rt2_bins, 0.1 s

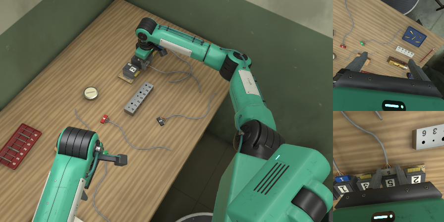R 532 -672 44, -1 0 -100, 26 97 0, 37. L 499 -48 315, 0 0 -100, 0 100 0, 110. Base. Camera 276 192 1184, 8 -50 -86, -96 -26 6

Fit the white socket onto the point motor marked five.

0 128 128 128 128 127 128 134 128 128 128 128 128 128 0 128 128 128
